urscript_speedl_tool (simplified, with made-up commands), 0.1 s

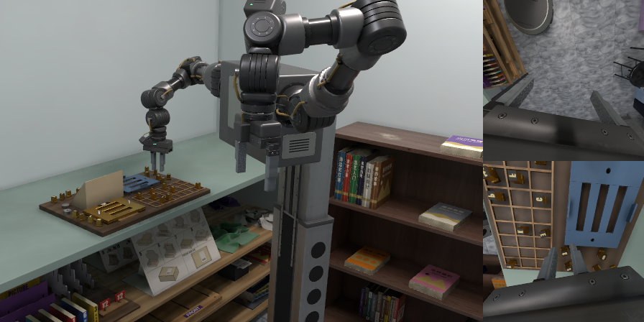R -316 665 1992, -1 100 0, -94 -1 34, 25. L 40 341 995, 0 100 0, 47 0 -88, 110. Base. Camera 762, 1 30 95, 100 -4 0

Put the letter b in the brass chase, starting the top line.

right: speedl(in_tool([-0.078, -0.010, 0.058, 0.01, -0.01, -0.06]), a=5)
right: rq_move(197)
left: speedl(in_tool([0.000, 0.000, 0.000, 0.00, 0.00, 0.00]), a=5)
left: rq_move(0)
set_base([0.000, 0.000, 0.00])
